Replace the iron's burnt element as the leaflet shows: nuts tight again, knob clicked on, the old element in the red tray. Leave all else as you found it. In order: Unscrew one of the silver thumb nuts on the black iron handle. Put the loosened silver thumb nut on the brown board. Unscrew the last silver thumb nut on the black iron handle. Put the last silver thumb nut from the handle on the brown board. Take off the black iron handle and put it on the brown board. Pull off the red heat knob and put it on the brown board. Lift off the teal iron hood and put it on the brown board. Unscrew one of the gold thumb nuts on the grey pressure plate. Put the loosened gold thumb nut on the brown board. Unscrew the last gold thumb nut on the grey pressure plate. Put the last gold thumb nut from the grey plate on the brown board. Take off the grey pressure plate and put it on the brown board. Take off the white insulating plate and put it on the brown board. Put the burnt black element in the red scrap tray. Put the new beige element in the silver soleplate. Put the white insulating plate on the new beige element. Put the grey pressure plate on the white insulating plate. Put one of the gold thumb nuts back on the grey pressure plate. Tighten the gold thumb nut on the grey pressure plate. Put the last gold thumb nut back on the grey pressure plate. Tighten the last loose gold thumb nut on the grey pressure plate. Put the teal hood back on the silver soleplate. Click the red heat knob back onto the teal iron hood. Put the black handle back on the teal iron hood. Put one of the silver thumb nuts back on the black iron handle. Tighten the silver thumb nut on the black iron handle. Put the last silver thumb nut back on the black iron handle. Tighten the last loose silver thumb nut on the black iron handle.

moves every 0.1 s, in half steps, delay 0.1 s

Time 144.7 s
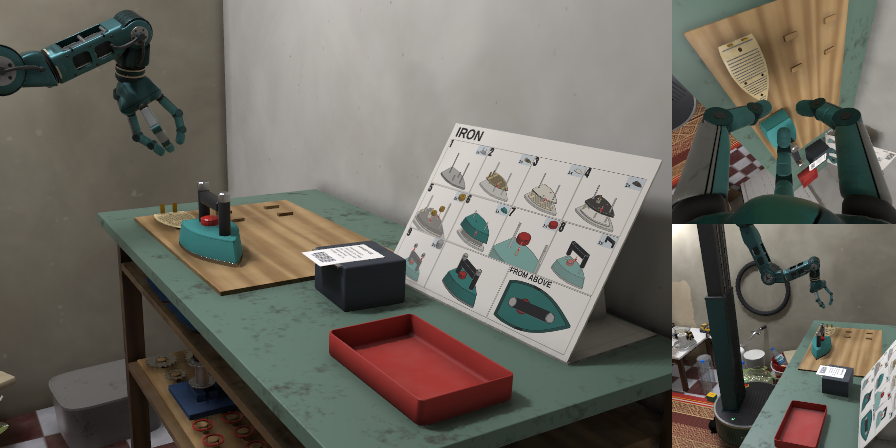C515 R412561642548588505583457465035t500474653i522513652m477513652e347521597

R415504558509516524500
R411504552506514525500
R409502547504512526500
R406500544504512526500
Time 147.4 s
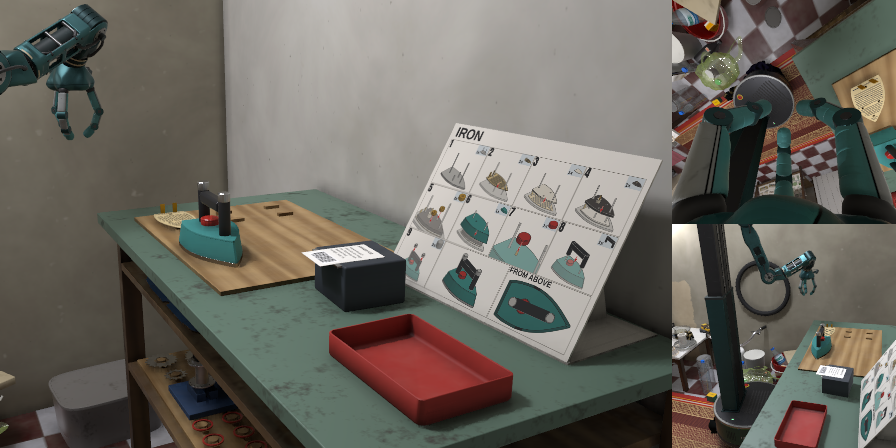C515 R357558663500600500582500443035t500474653i522513652m477513652e336523602

B500500479
B500500474
R503504499 B500500470
B500500465
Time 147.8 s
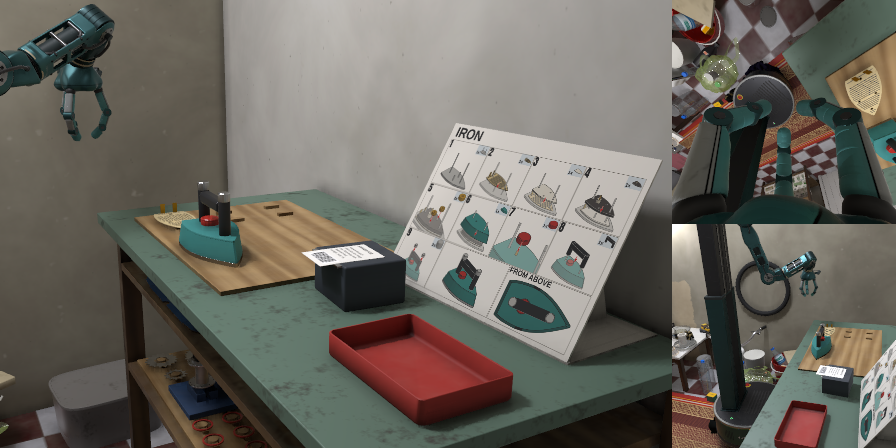C515 R363558660500600500579500438035t500474653i522513652m477513652e338523600

B500500460
B500500455
B500500451
B500500447
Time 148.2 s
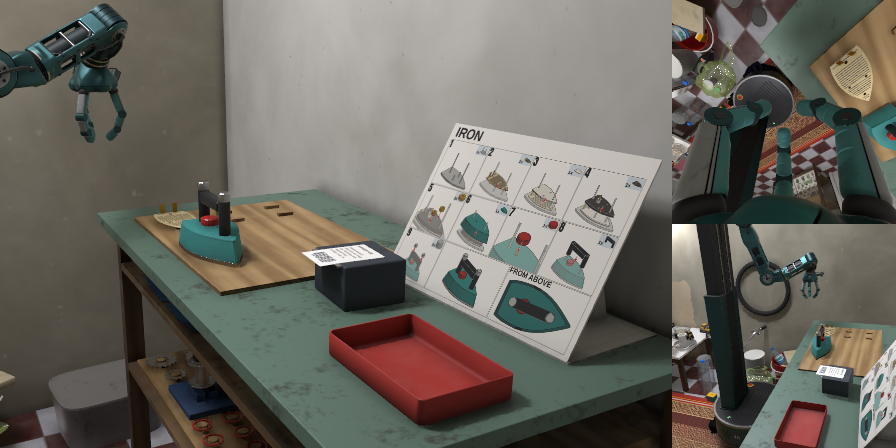C515 R374558652500600500571500429035t500474653i522513652m477513652e341523597

B500500443
B500500439
B500500435
B500500432
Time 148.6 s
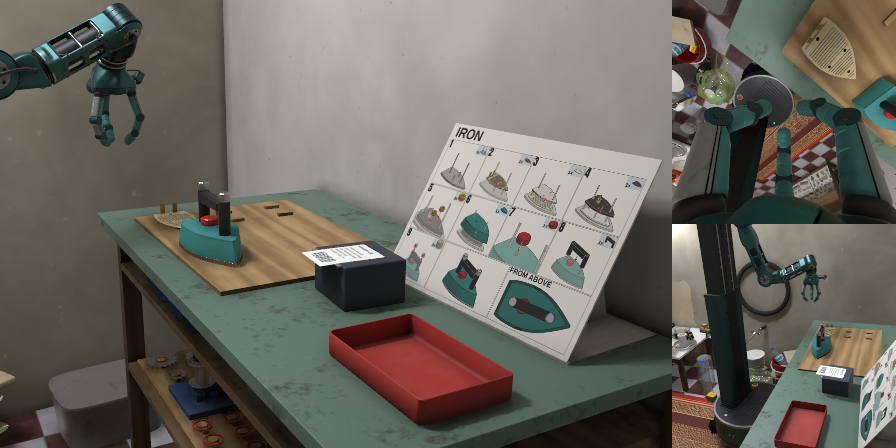C515 R387558640500600500558500419035t500474653i522513652m477513652e346523591

R501506498 B500500428
B500500425
B500500422
B500500420
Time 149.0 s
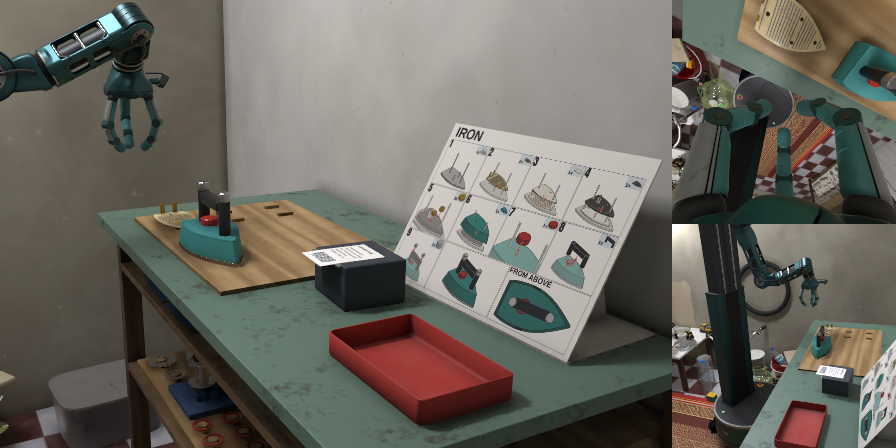C515 R400558621500600500540500408035t500474653i522513652m477513652e349523582

B500500417
B500500415
B500500413
B500500412
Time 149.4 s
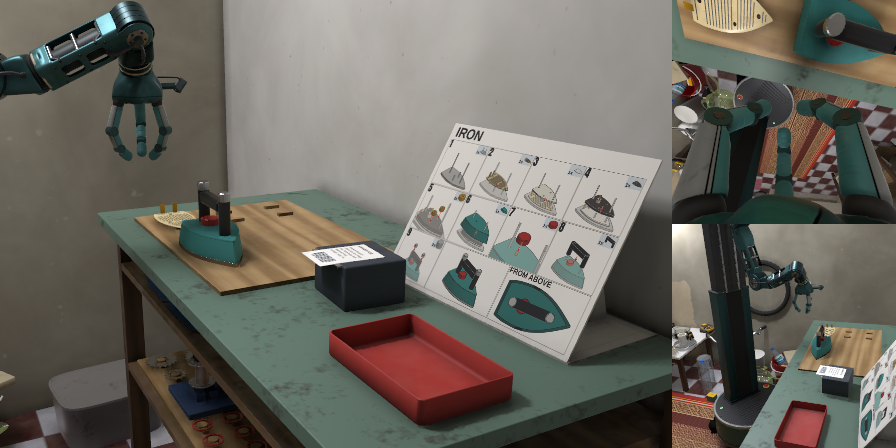C515 R410558597500600500517500401035t500474653i522513652m477513652e352523571

B500500411
B500500409
B500500408
B500500409
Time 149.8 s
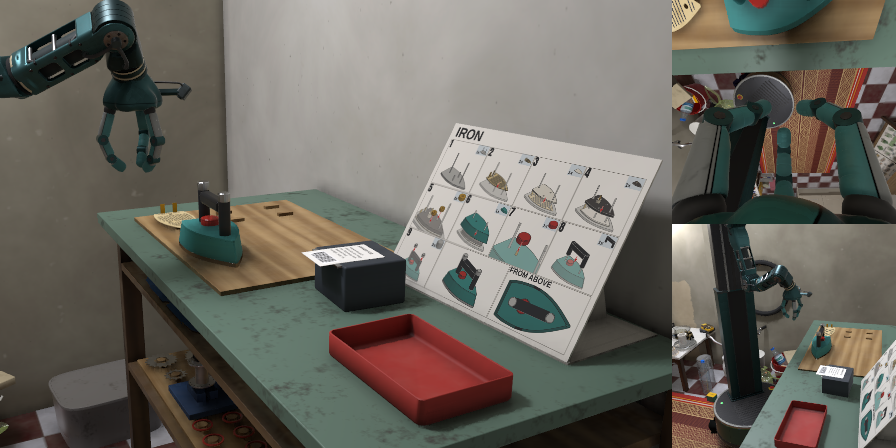C515 R414558569500600500491500400035t500474653i522513652m477513652e351523560

B500500408
B500500409
B500500409
B500500409
